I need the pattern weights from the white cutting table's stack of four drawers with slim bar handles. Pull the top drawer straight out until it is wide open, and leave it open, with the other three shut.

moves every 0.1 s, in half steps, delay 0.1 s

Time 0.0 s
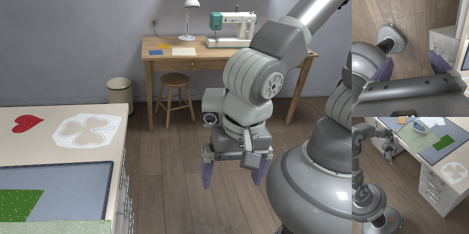C534 R530597335500600500400500491094e590491370

hold
R500496500
R500488500e500488500
R500476500e500476500
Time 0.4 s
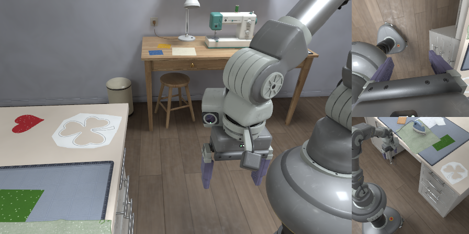C534 R530597335500600500400500491094e591491370

R500464500e499462498
R500452500e500454500
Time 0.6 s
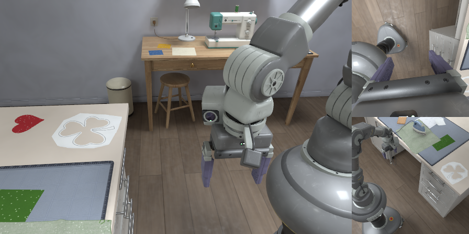C534 R529594335500600500400500491094e591488370

R500440500e504448502
R500436500e507446503
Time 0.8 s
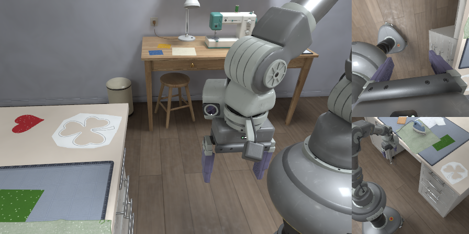C534 R529590335500600500400500491094e591483370

R501440502e504448502
R502446499e503448501
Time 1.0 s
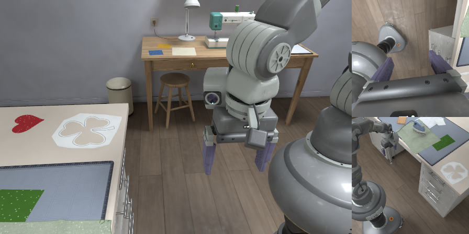C534 R530584335500600500400500491094e591478370

R500452500e497450499
R500450500e499450498
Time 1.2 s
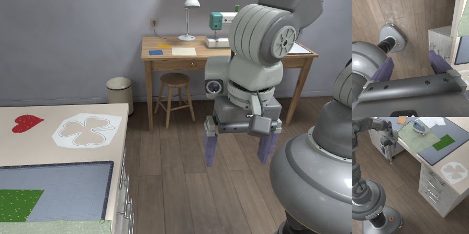C534 R530579335500600500400500491094e591474370

R500450500e500450500
R500450500e500450500
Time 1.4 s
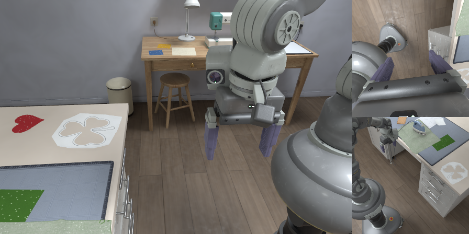C534 R530575335500600500400500491094e591470370

R500448500e500450500
R500452500e498450501
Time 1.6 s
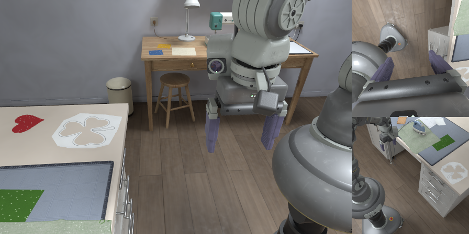C534 R530571335500600500400500491094e591465370

R500450500e500450500
R500450500e500450500
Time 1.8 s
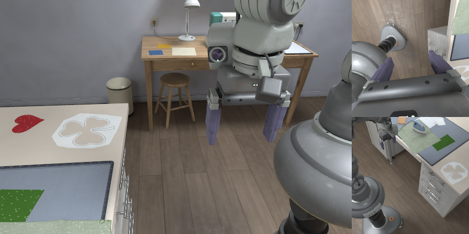C534 R530566335500600500400500491094e591461370

R500450500e500450500
R500450500e500450500
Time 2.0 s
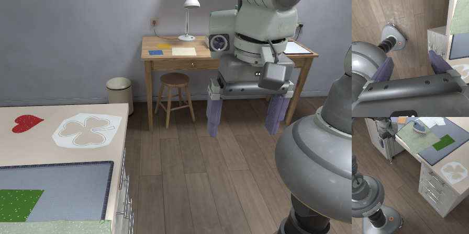C534 R530562335500600500400500491094e591456370

R500450500e500450500
R500450500e500450500
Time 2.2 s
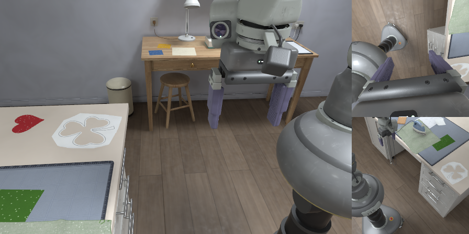C534 R529558335500600500400500491094e591452370

R502450499e500450500
R502454499e497450499
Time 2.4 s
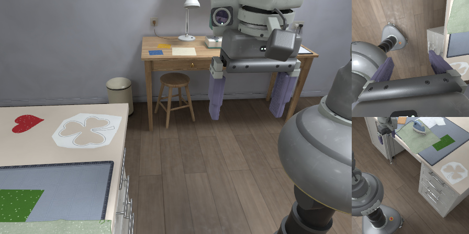C534 R529553335500600500400500491094e591448370

R500462500e493452497
R500474500e493464497
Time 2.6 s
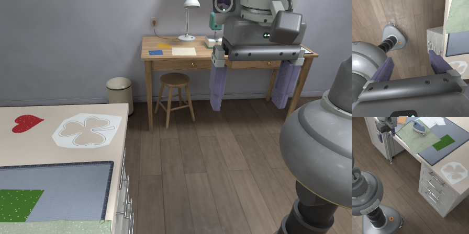C534 R530549335500600500400500491094e591443370

hold
hold
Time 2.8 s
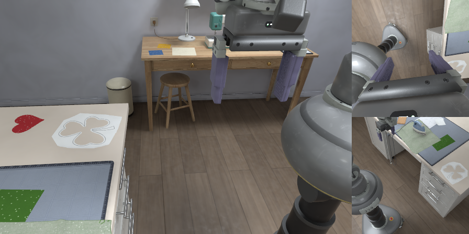C534 R529547335500600500400500491094e590441370

hold
hold
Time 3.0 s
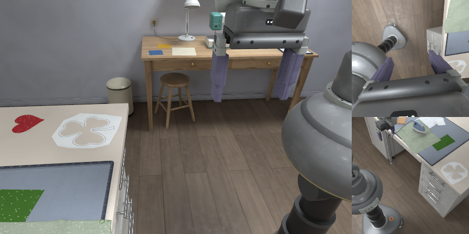C534 R530547335500600500400500491094e590441370

hold
R491520518500500510460
R481542540497500521460
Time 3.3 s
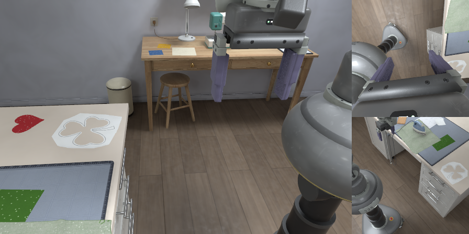C534 R529547335500600500400500491094e590441370

R469568565498500533460
R461580578495500539500
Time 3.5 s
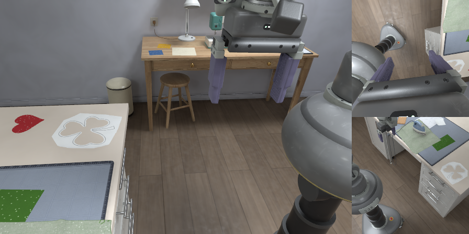C534 R528552339493600499401493491093e590441371

R457588583496500544460
R456592584496500547472
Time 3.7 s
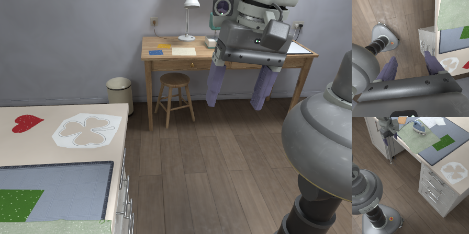C534 R524559346481598498402481491054e588441371

R459592581494500545500
R459590579494500545500e431544409
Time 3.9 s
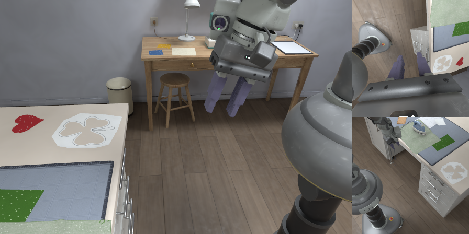C534 R520567353468595497406468492034e584443368

R456586581497500546500
R452584586499502549500
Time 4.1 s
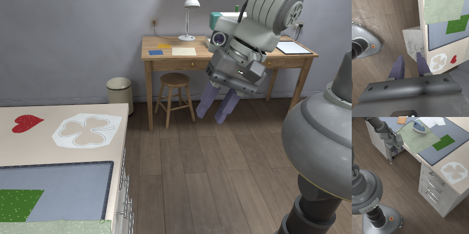C534 R517576360456590494410456492034e576448360

R452584589499502549500
R452586589498502547500
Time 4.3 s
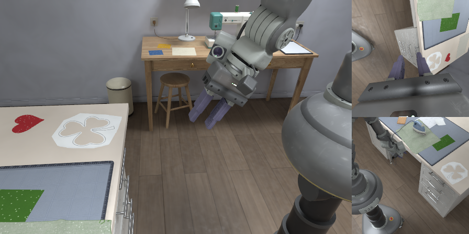C534 R512583367444583494418444493034e565458353

R452586586498500547500e341668483
R451586584498500547500e350686508
